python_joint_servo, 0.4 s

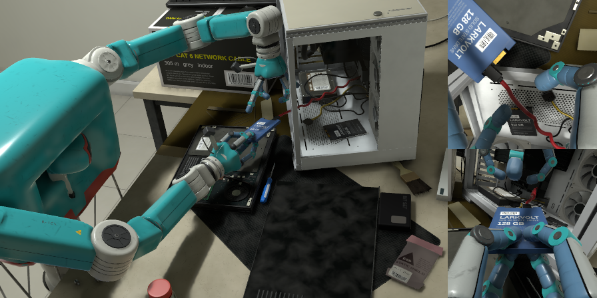R joints 72 -6 -81 66 121 25 63, 436 316 102, 39 92 6, 81 -31 -49, 7, tips 0 -10 122, 10 0 122, 0 10 122, -10 0 122. L joints 44 77 -17 99 91 -100 4, 465 439 141, 8 -14 -99, -91 40 -13, 36, tips 0 25 111, 96 0 109, 0 -25 111, -93 0 112. Torso joints 276. Camera 906 -751 936, -37 72 -59, 92 36 -14
right.servo_j([1.263, -0.102, -1.412, 1.154, 2.104, 0.428, 1.092])
right.gripper.move(0.007)
right.move_thumb(0.000, -0.010, 0.122)
right.move_index(0.010, 0.000, 0.122)
right.move_middle(0.000, 0.010, 0.122)
right.move_ring(-0.010, 0.000, 0.122)
left.servo_j([0.761, 1.352, -0.305, 1.725, 1.580, -1.754, 0.065])
left.gripper.move(0.036)
left.move_thumb(0.000, 0.025, 0.111)
left.move_index(0.096, 0.000, 0.109)
left.move_middle(0.000, -0.025, 0.111)
left.move_ring(-0.093, 0.000, 0.112)
torso.move(0.276)

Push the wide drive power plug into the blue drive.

right.servo_j([1.283, -0.103, -1.408, 1.110, 2.044, 0.405, 1.178])
right.gripper.move(0.000)
right.move_thumb(0.000, 0.006, 0.112)
right.move_index(-0.022, 0.003, 0.093)
right.move_middle(0.000, -0.021, 0.095)
right.move_ring(0.018, 0.003, 0.100)
left.servo_j([0.727, 1.412, -0.340, 1.687, 1.479, -1.750, -0.122])
left.move_thumb(0.000, 0.025, 0.112)
left.move_ring(-0.096, 0.000, 0.109)
